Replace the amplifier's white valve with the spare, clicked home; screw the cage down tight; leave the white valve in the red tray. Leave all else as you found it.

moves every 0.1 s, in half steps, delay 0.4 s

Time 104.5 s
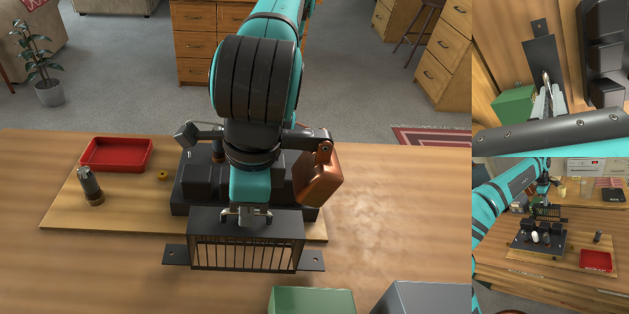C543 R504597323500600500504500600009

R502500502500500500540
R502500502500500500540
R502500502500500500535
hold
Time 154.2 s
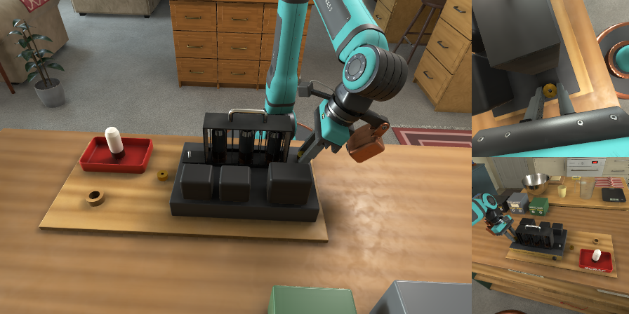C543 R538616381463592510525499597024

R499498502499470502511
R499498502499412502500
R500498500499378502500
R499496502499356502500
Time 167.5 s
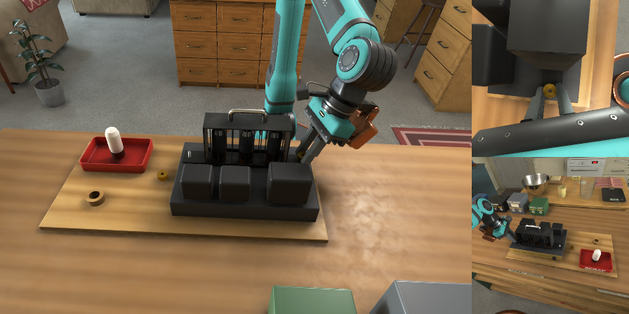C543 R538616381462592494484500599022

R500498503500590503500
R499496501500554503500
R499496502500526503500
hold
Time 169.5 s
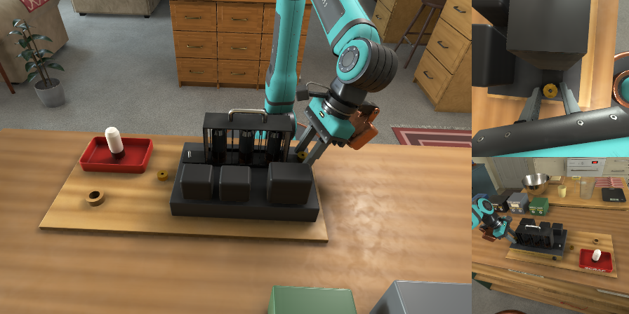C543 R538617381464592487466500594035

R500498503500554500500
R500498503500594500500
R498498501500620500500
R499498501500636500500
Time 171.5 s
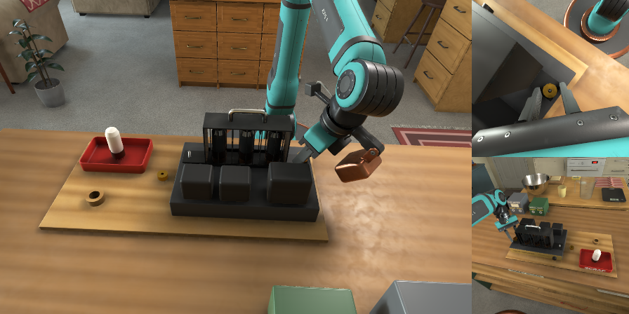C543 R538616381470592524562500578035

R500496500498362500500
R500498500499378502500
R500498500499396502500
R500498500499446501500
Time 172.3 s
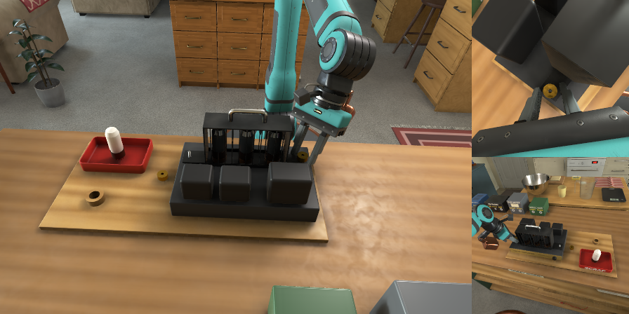C543 R538617381475592471423500564035

R500498503500626500500
R501498503500632500500
R501498503499634502500
R501498502500632502500
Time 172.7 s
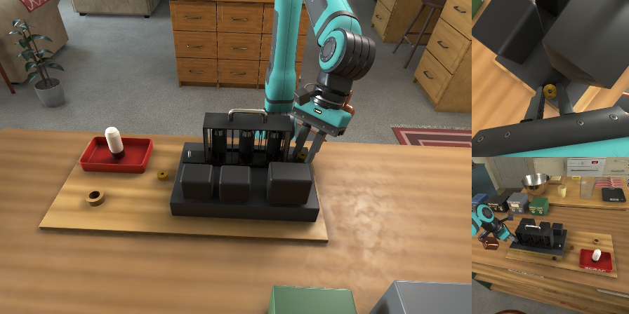C543 R538616381471592474432500574022

R502498502498628502500
R500498502498614502500
R501498502499596503500
R501498502499566503500
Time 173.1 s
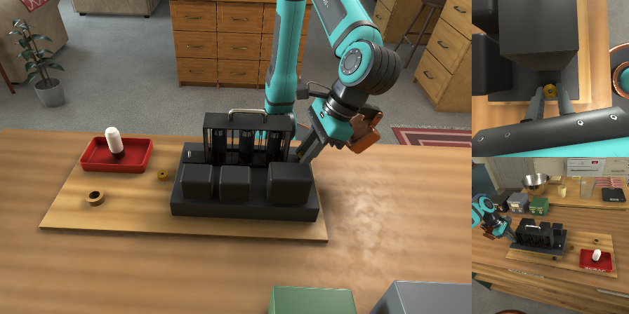C543 R538616381462592499496499600022

hold
hold
hold
R501498501500504500504
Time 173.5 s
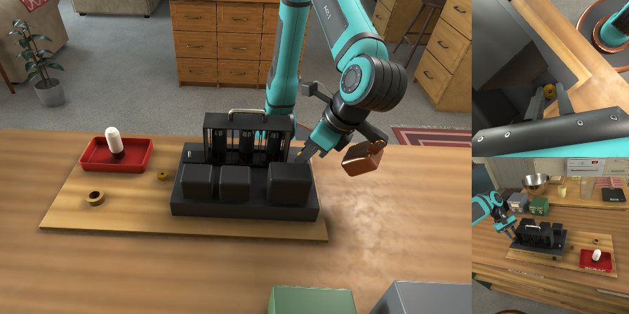C543 R538616381468592522557499582023

hold
hold
hold
hold
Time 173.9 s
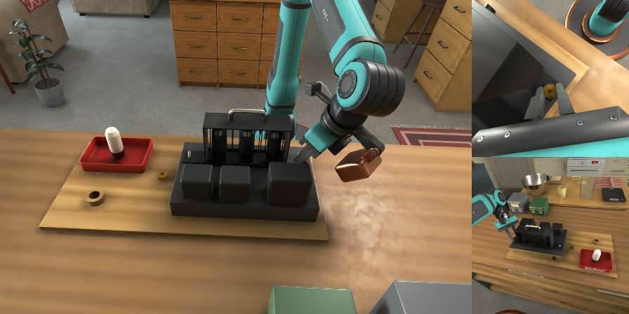C543 R538616381471592527568500573023

R500498500500502500512
hold
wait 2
R500492503
R501480504
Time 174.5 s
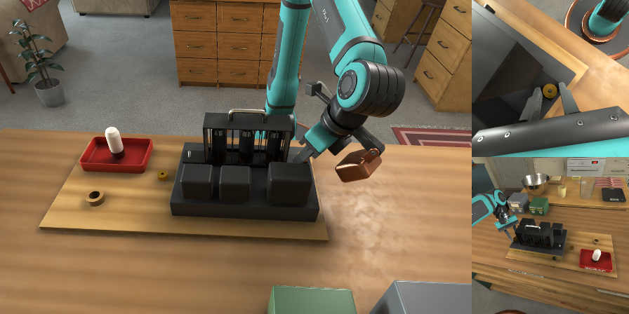C543 R538616381471592527569500573035

R503458503
R506428503
R507398502499502499500
R507372502497502497500
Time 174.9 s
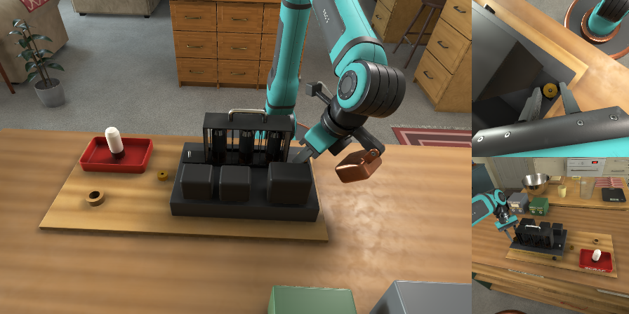C543 R538616381471592527569500572035

R497360500494508494500
R476368498489516488500
R446388496480528483500
R412414492472542478500
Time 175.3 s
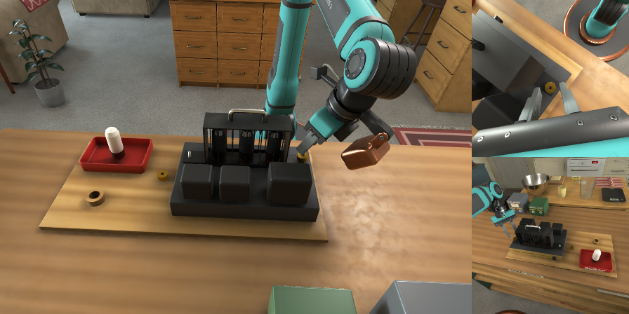C543 R539605381472592527569500572035

R382434490465554476500
R361452488467564481500
R347466487473570486500
R341478489483574493500
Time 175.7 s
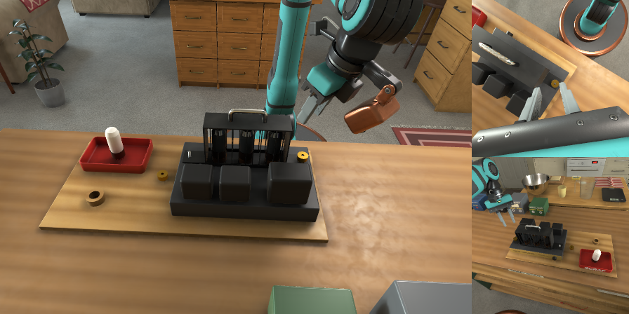C543 R535585380480595523576500565035

R338490490492576499500
R341506493497576501500
R348524495502574502500
R358550496506568503500
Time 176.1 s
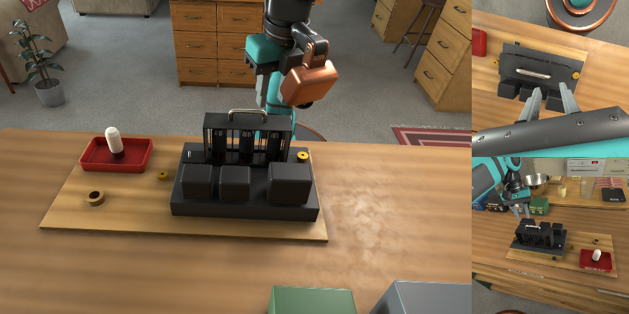C543 R513577378497599510594500535035

R370574497512562500500
R383600500522556498500
R394616502529552492500
R407628502536548488500
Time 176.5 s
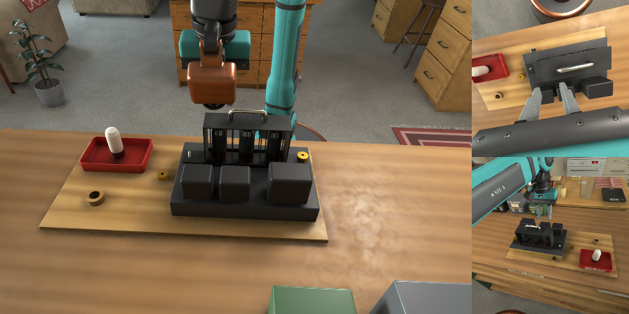C543 R488579376502600508600499494035

R419626505537542485500
R439620505531532487500
R457602504523524488500
R477578504
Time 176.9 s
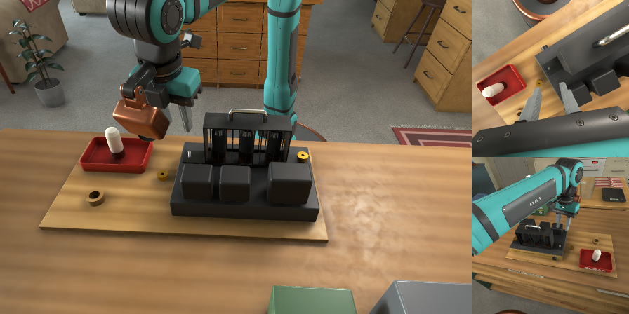C543 R469594376508598518593499463035

R490554503
hold
R501512502
hold
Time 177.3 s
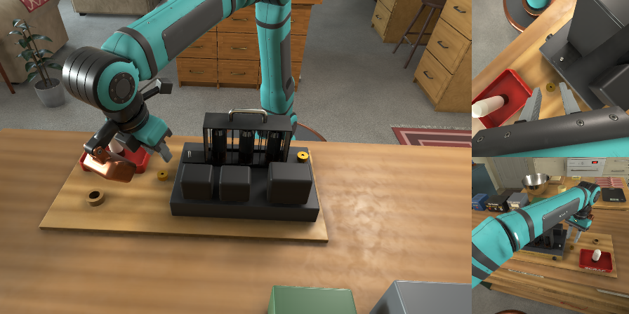C543 R459613376520593532585499447035

hold
hold
hold
hold
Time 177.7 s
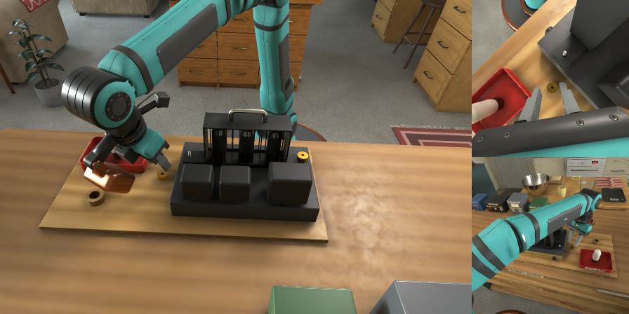C543 R458618377522592533584500446035

R503496501
R506496501
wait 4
R503504501
R502514503
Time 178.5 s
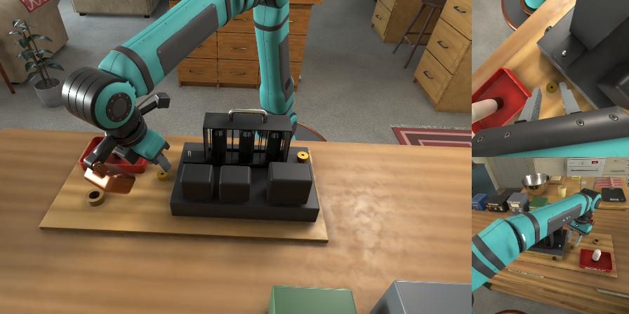C543 R459618377521592533584500446035

R502528503
R502538503
R501542502
R501540502
R501530502
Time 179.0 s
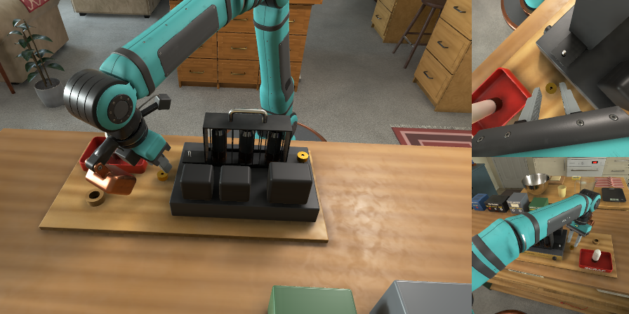C543 R459620377521592533584500446035

R501518502
R504510502
hold
hold
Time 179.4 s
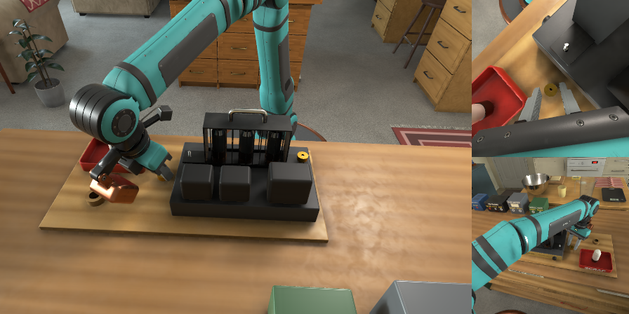C543 R459627377522592533584500446035

hold
R501496502501502502465
hold
hold
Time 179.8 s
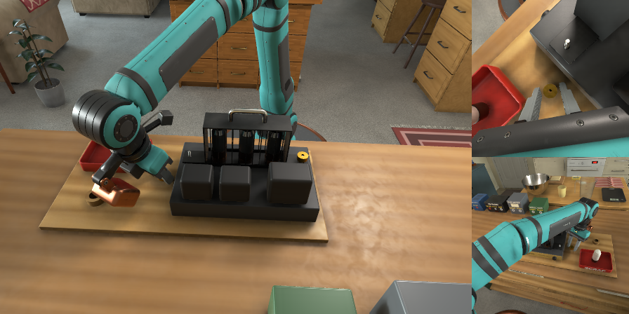C543 R459629377521592533584500446035

R503498501500500500500
hold
hold
R501488502
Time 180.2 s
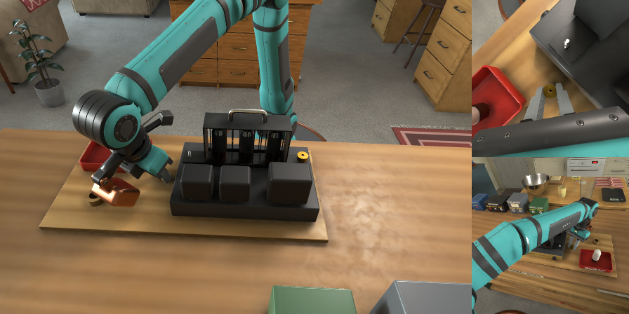C543 R459629377521592533584500445022

R501476502
R501450502
R506428501
R517410503
R532404505
R552422509
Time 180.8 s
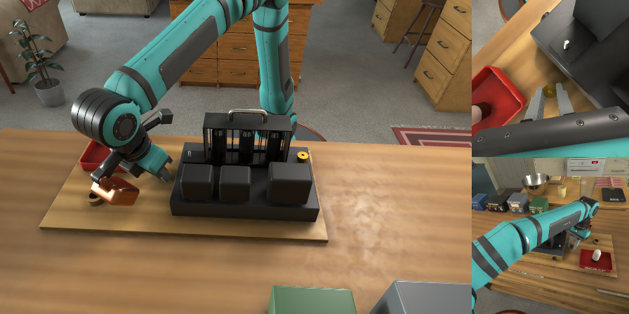C543 R459627377521592533584500445022

R565448512
R563478512
R550496510
R532502508
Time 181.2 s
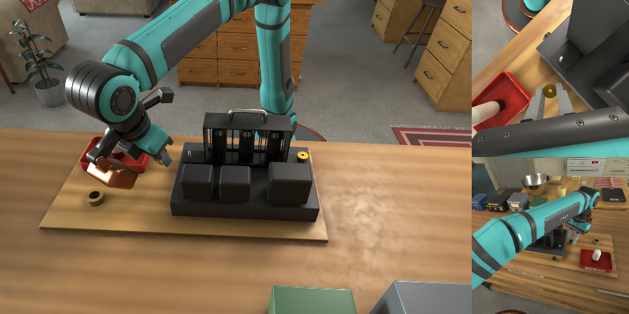C543 R461614377521592533584500445022

hold
hold
hold
hold
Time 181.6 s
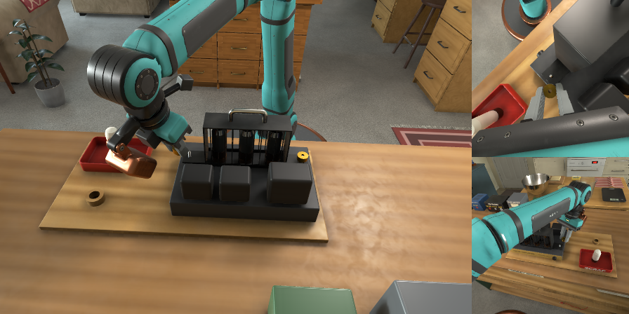C543 R470610379521592533584500445022

R504498502
R507498507
R509500511
R510500515
R510500515
R510500515
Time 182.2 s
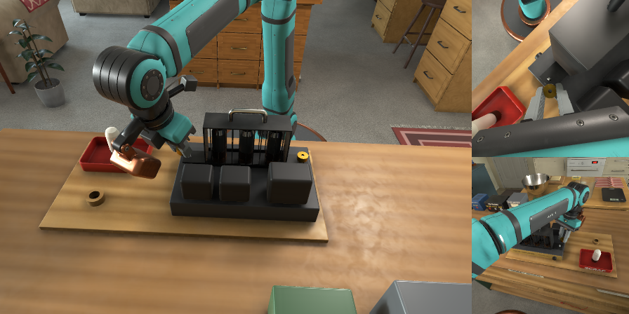C543 R471611379521592533584500445022

R509500513
R510500515
R510500515
R509502513
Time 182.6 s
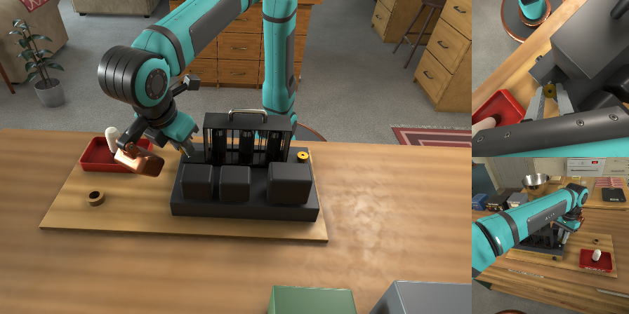C543 R473611381521592533584500445022

R508504509
R505508504
R504510502
R501512502
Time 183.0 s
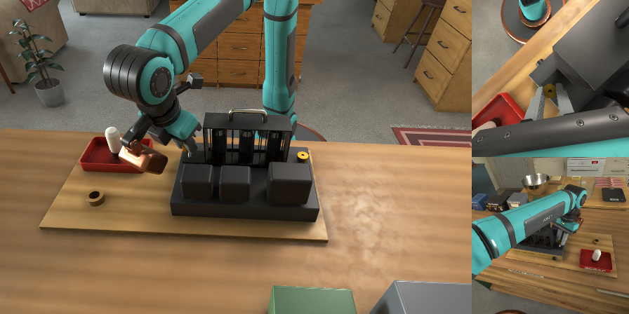C543 R474611383521592533584500445022

R501514502
R501496502
hold
hold
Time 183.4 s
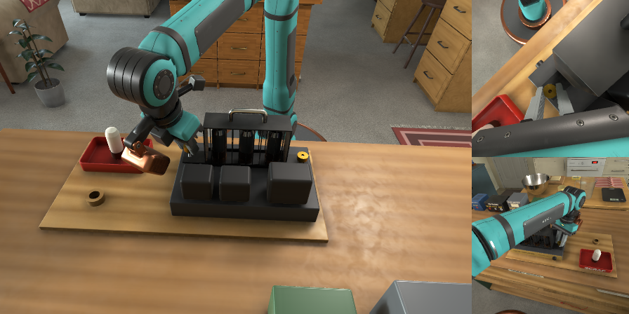C543 R475613384521592533584500445022

hold
hold
hold
R503494501
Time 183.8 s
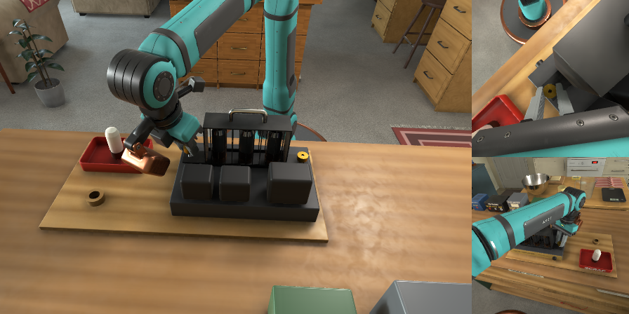C543 R474613384521592533584500445022

R502492499
R498486494
R492484488
R488484482
R486488478
R490492480
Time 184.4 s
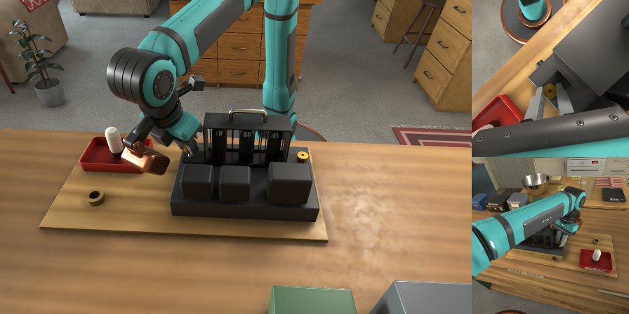C543 R474613384521592533584500445022

R493494486
R497494492
hold
R500498500
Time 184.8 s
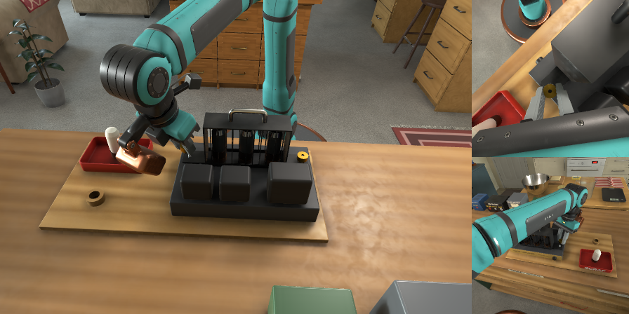C543 R473611381521592533584500445022

hold
hold
hold
hold
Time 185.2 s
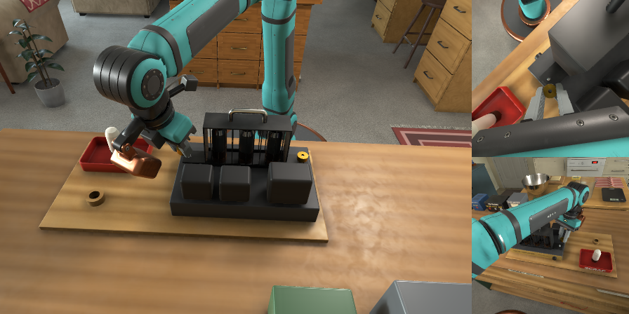C543 R472610379521592533584500445022

R504498507
R507498510
R509500513
R510500515
R512500514
R512500514
R510500515
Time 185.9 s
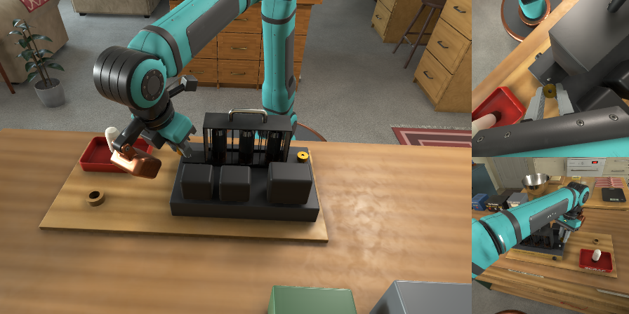C543 R471611379521592533584500445022

R510500515
R510500515
R508502512
R504506507
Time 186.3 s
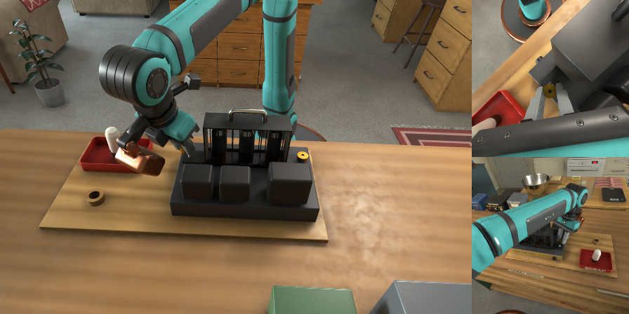C543 R473611381521592533584500445022

R502510503
R501512502
R503514501
R503514501
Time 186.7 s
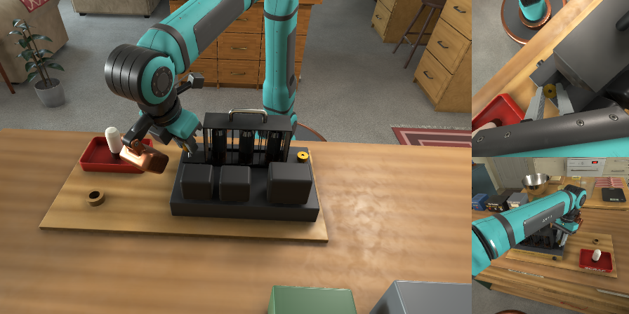C543 R474612384521592533584500445022

R503514501
R501512502
R502512503
hold
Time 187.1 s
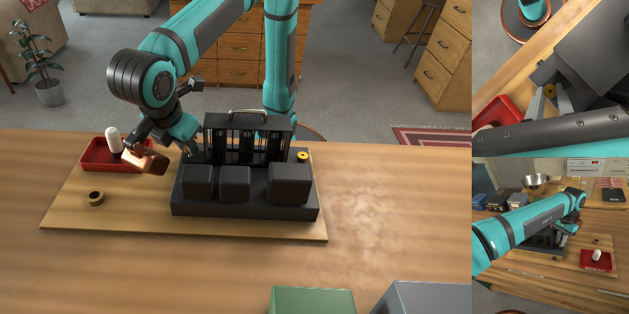C543 R474614384521592533584500445022

R501498502
hold
hold
hold
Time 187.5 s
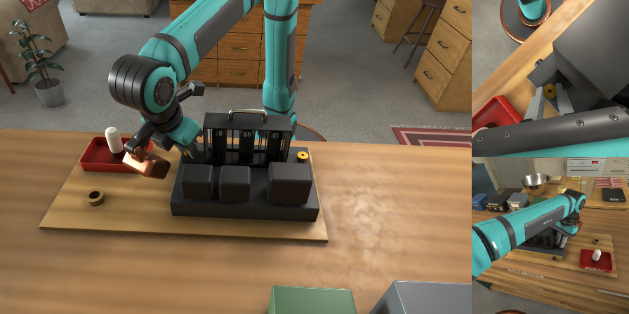C543 R474616384521592533584500445022

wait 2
R503498501500526500500
R502498499500554500500
R502498499498592501500
R500498500498618501500
R500498500499638501500
R500498500500648500500
R500498500500652500500
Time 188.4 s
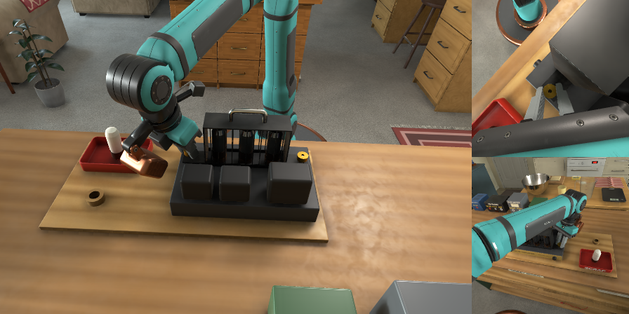C543 R474616384525592530577500437022

R500498500500652500500
R500498500502650500500
R500498502502644500500
R501498502502628499500
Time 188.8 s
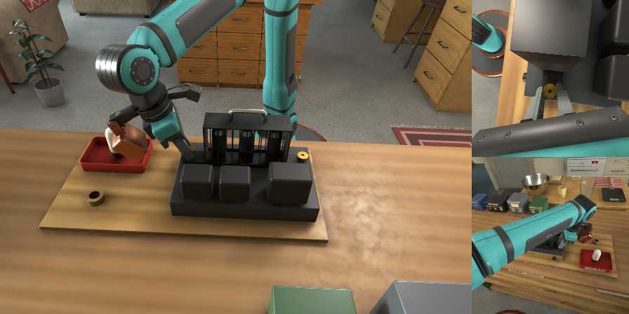C543 R474616384539592507519500402022

R500498503502600499500
R500498503501542499500
R501498503501480498513
R502498504501420498500
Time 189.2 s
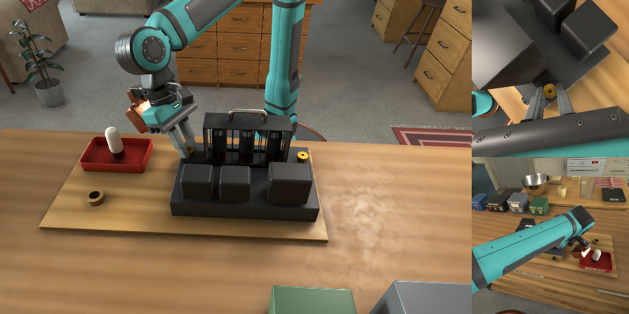C543 R474616383531592476440499420022

R501498503500382500500
R503498503500358500500
R503498503500348500500
R504498502500342500500
